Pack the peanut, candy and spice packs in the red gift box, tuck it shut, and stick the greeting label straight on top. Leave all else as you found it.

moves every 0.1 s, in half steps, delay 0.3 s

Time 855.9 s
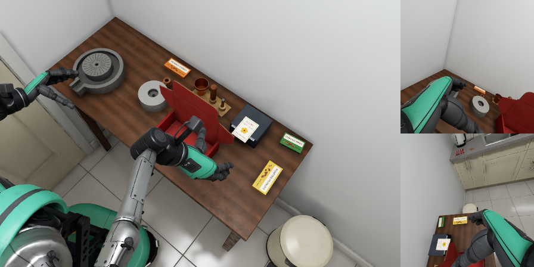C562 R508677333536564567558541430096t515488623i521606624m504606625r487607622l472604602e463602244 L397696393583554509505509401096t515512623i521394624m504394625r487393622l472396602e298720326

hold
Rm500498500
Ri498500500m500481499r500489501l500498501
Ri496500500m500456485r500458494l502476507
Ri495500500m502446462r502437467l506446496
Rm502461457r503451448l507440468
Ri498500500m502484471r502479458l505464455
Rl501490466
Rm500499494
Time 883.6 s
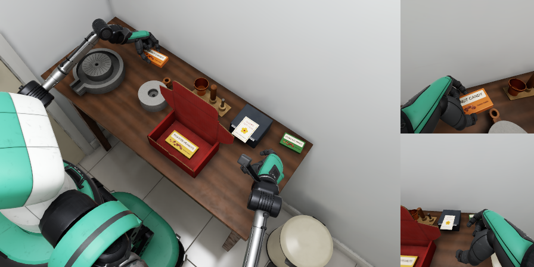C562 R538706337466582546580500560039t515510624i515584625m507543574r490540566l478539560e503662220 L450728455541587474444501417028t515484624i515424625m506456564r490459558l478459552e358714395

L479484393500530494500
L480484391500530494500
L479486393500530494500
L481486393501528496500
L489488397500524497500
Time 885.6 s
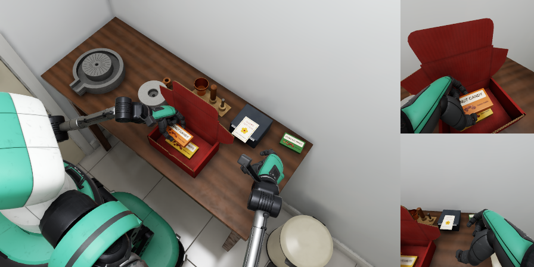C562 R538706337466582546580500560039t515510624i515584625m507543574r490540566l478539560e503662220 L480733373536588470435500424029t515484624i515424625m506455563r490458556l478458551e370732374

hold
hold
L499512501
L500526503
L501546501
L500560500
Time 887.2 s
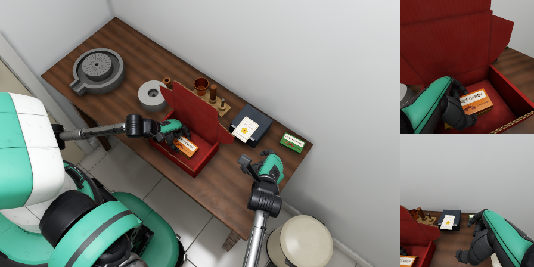C562 R538706337466582546580500560039t515510624i515584625m507543574r490540566l478539560e503662220 L483752372536588471437500422031t515485625i514423626m506455563r490458556l478458551e368735368

Lt500507500i500492500m500501506r500501504l500500503
Li500494500m500500506l501502505
Lm500500506r500501507l500501503
R503502503499500499500t500498500i500502501 L500496500t501501500m500500505l501502503
R507506507496498496500 L500488500m500501504r500500504l501501503
R516514515493496493500t500497500i500502500 L499472499t500499500r500500502
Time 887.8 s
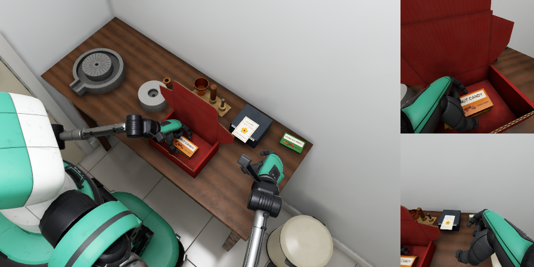C562 R538706337466582546580500560039t515510624i515584625m507543574r490540566l478539560e503662220 L483752372536588471437500422042t514492625i515414626m506456568r490459560l478459554e368735368

R527524524490494487500 L496456496m500500501l500500502
R537534533484492482500i500501500 L490440499t500499500i501501500m500500501
R544544540480490478500i500501500 L482426502t501493500i501507500m500500499r500500499l500499500
R549548545477488475500 L469420512499502501500t500499500i500501500m500500501r501500500l501500500e505486527
R552548547476488473500 L455422523500504503500t500493500i500506500m500500499r500500499l501500499e493482535
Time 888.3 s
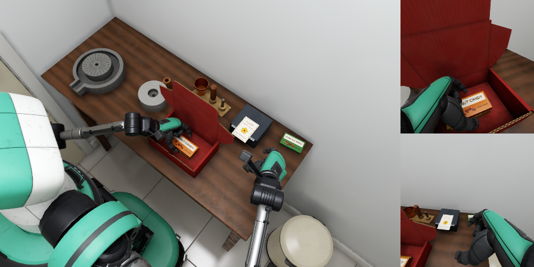C562 R541709340469586541579498562043t516507624i515586625m507543574r490540566l478539560e507665224 L482746371537588471438500422042t515493625i515414626m506457573r490460566l479461559e369735368

R552548547476488473500 L444426535500506503500
R550550549477488472500 L437430545501506504500t500498500i500501500l500500501
R552550547477488472500 L433432552501506504500t500504500i500496500m500500501r500500501l500500501
R552548547477490472500 L430434555501508504500t500506500i500494500l500500501
R552548547477490472500 L430434555500508503500t500504500i500497500
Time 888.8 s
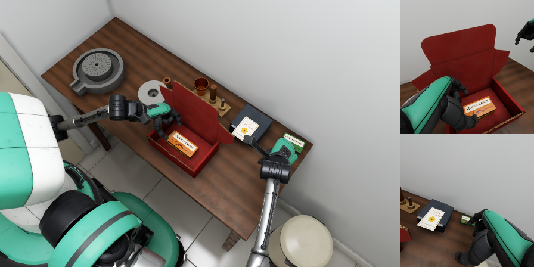C562 R555722350485597520571496571044t516506624i515587625m507543574r490540566l478539560e516676242 L473727375535589470436500423032t515486625i515421626m506457573r490460565l479461558e368731375

R550550546477488472500 L432432556500508503500
R552550547477488472500e503516583 L437436556499508504500
R553550546477488472500 L447442560496508507500e492464543
R550546543478488473500 L464452568492508511500e489446554
R542540538483490478500 L486462578486508514500e490428565
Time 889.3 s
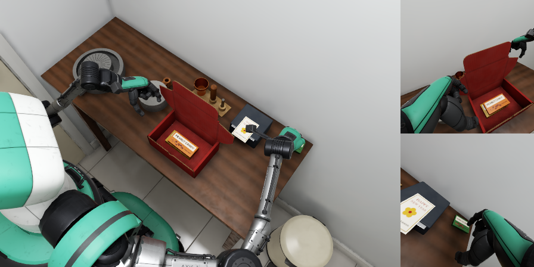C562 R569736362507600499562497579044t516506624i515587625m507543574r490540566l478539560e520685263 L455709389531590469432499427039t515490625i515416626m506457574r490460566l479461559e362725384

R532530528487492482500 L503476583482508513500e504432557
R521520518491496486500 L515488585479506513500e523446542
R513508510494498492500 L518498576486502509500e516454532
R506504503 L511510563496496504500e496468518
L496520550507490496500e473494502
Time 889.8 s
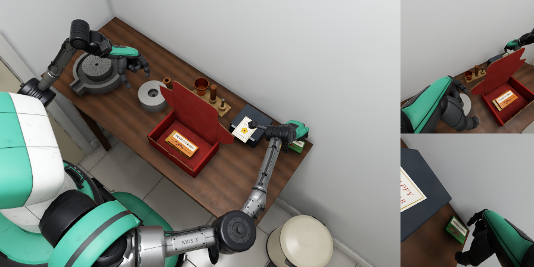C562 R580748371527595483553500584044t516506624i515587625m507543574r490540566l478539560e518688284 L448698407520589459427485433039t515491625i515416626m506457574r490460566l479461559e360711398

L482524536517484488500
L476528524522482486500
L478524517522482486500
L483520512517486488500
L489514509511492494500
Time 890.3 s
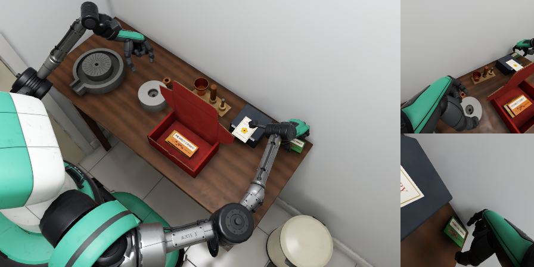C562 R582749373530593481553501585044t516506624i515587625m507543574r490540566l478539560e517688287 L449701423521588458430484430039t515491625i515416626m506457574r490460566l479461559e358706401

L494508506507496496500
hold
hold
hold
R503504503
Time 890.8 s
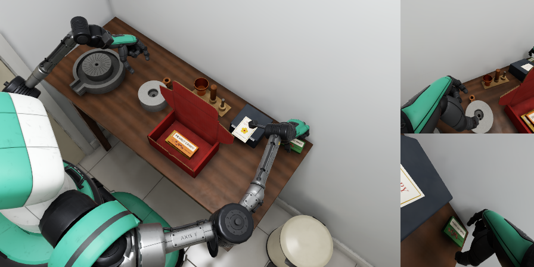C562 R582749373530593481553500585044t516506624i515587625m507543574r490540566l478539560e517688287 L445706427533591473437500422039t515491625i515416626m506457574r490460566l479461559e348710397

R506510506
R507520510503500500500
R507526513
R506530511
R503528506t499503500i500497500
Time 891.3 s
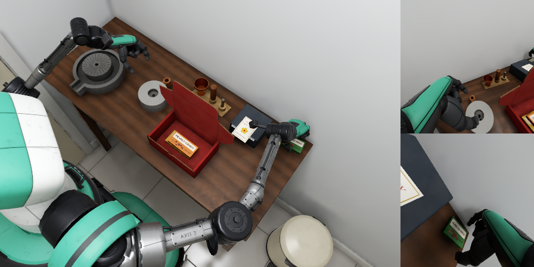C562 R583750373530593481553500585044t516506624i515587625m507543574r490540566l478539560e517688288 L445706427533591474438500422039t515491625i515416626m506457574r490460566l479461559e347710396

R501524501t499505500i500495500
R500516500i500495500
R500508500t500504500i500495500
Rt500504500i500495500
Ri500495500
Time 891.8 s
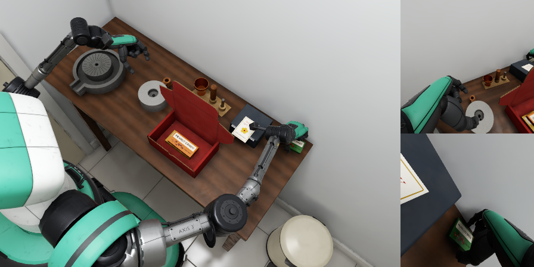C562 R584758375530594482553500585039t515510624i515583625m507543574r490540566l478539560e514691293 L445706427533591474438500422039t515491625i515416626m506457574r490460566l479461559e347710396

Rt500503500i500495500
Rt501500500i500499500
Rt501506499i501494499m500500499r500500499l501500499
Rt501513498i501487498m500500497r500500497l501500497
R499492499t501518497i502483497
R496480496t501517498m500500497r500500497l501500497
R491460492500498500500t501518498i502482497m500500497r500500497
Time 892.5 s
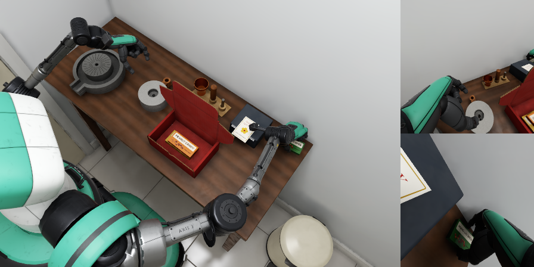C562 R584758375530594482553499585032t515513624i515577625m507543574r490540566l478539560e514691294 L445706427533591474438500422039t515491625i515416626m506457574r490460566l479461559e347710396

R486444486500496500500m500500497r500500497l501500498
R476428479500490500500m500500497r500500497l500500498
R466416475497484500500
R456406471497480500500m500500497r500501497l500500498
R449402470499476501500e517458428
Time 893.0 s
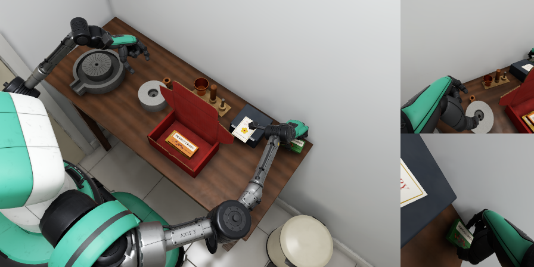C562 R582751374531593482552499586030t515515624i516576625m507544569r490540561l479539556e516689288 L445706427533591474438500422039t515491625i515416626m506457574r490460566l479461559e347710396

R447402465499474501500m500500497l500501498
R444406463497474503500
R441422457497472503500m500501498r499501499l500501499
R438442449497472503500
R431468436497474503500
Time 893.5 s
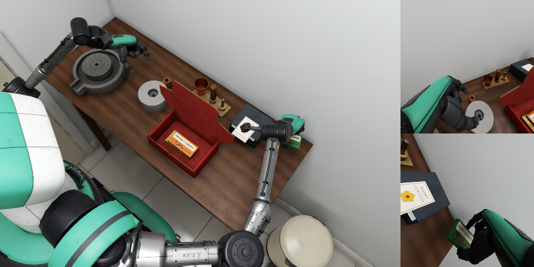C562 R571727366535593488535500594030t515515624i516576625m507544565r490541558l479540553e521680269 L445706427533591474438500422039t515491625i515416626m506457574r490460566l479461559e347711396

R427490426496474504500r500501499l500501499
R422508419496474504500
R421514418497474506500
R420518422497474506500
R420520430497472506500
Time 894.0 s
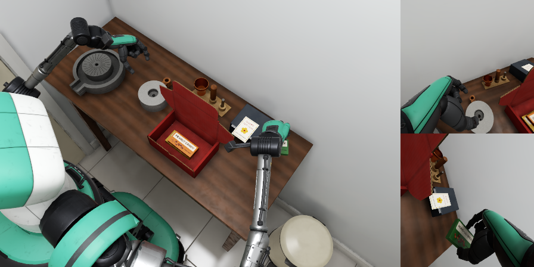C562 R555714352537593494511502599030t515515625i515576625m507545563r490542556l478541551e519674248 L445706427533591474438500422039t515491625i515416626m506457574r490460566l479461559e347711396

R419522457499470504500
R418522487499468504500
R417526522500466503500 L500500500
R416528549501464501500
R416528566501464501500
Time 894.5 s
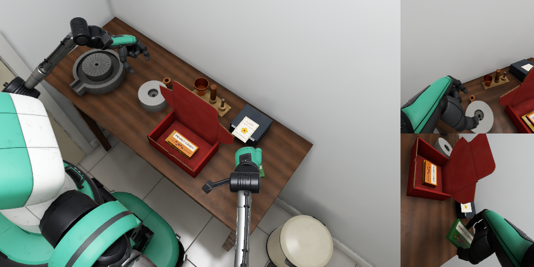C562 R534719334535594502487503599030t515515625i515576625m507545563r490542556l478542551e509667227 L445706427533591474438500422039t515491625i515416626m506457574r490460566l479461559e347711396

R415526571501462501500
R416526572503462500500e532534573
R415526571503462500500
R416526572504462501500
R416528569503464503500
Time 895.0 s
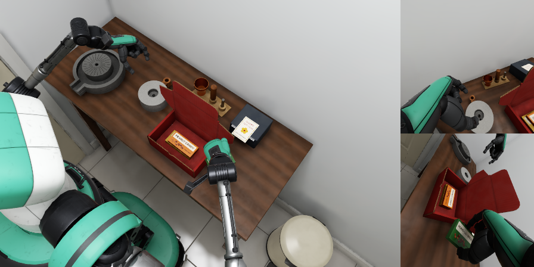C562 R511726347532594513456502590030t515515625i515576625m507545563r490542556l478542551e514673236 L445706427533591474438500422039t515491625i515416626m506457574r490460566l479461559e347711396

R426524565503468500500
R437520553503472500500
R452514537503480500500
R469508523501486501500e502506533
R486502512
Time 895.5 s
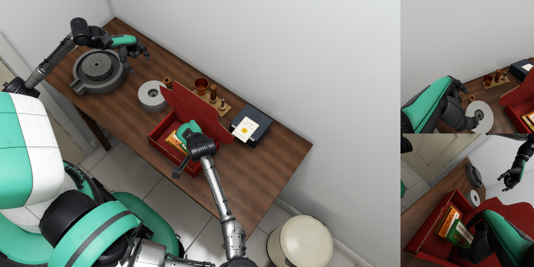C562 R490733366525594525429500570030t515515625i515576625m507545563r490542556l478542551e520683258 L445706427533591474438500422039t515491625i515416626m506457574r490460566l479461559e347710396

hold
hold
hold
R500508500
R500520500
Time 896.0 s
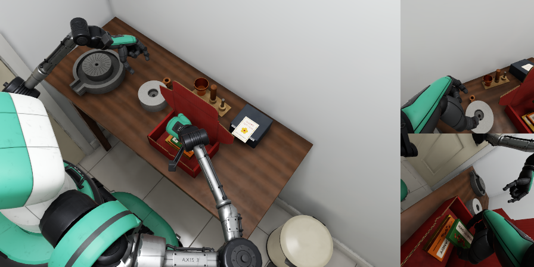C562 R482735372521594528422499562030t515515625i515576625m507545563r490542556l478542551e520685266 L445706427533591474438500422039t515491625i515416626m506457574r490460566l479461559e347711396

R500536500
R500546500
R500548500
R500540500
R500526500501500499500
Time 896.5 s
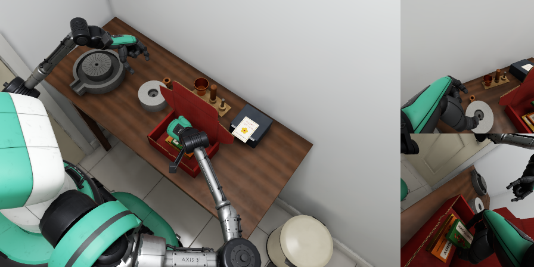C562 R482740372521594528422499562030t515515625i515576625m507545563r490542556l478542551e520687266 L445706427533591474438500422039t515491625i515416626m506457574r490460566l479461559e347711396

R500514500t500514498i501487498r500501500
R501508499t500505500i500496500r500501500
R501508499t500499500i500501500r500499500
Rr500499500
Rt501498500i501501500
